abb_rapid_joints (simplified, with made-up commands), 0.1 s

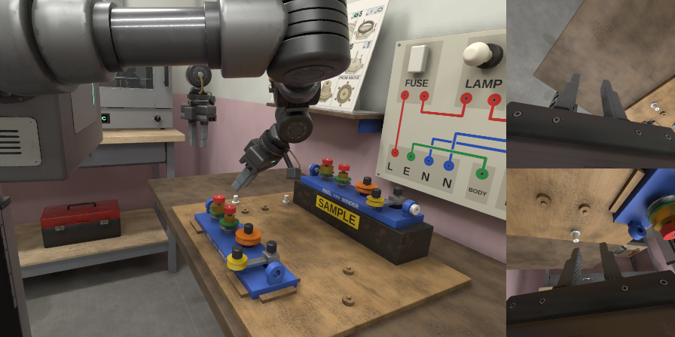R joints 97 15 -107 92 -49 35 44, 462 6 85, -39 46 -80, -74 -67 -2, 28. L joints 126 42 -124 137 -66 12 -141, 390 284 135, 0 0 -100, 63 -77 0, 33. Torso joints 718. Camera 271 -692 316, 29 92 -26, 96 -29 5
T_ROB_R: MoveAbsJ [97.0,14.9,-107.2,91.9,-48.8,34.9,43.8], v10, fine, tool0;
T_ROB_R: g_MoveTo 28.5;
T_ROB_L: MoveAbsJ [126.4,42.0,-123.9,136.9,-65.7,12.4,-141.2], v10, fine, tool0;
T_ROB_L: g_MoveTo 33.5;
Set_torso [717.5];

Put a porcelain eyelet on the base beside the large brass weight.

T_ROB_R: MoveAbsJ [92.2,12.7,-106.8,84.5,-46.3,38.6,41.9], v300, fine, tool0;
T_ROB_L: MoveAbsJ [126.4,42.0,-123.9,137.0,-65.7,12.4,-141.1], v10, fine, tool0;
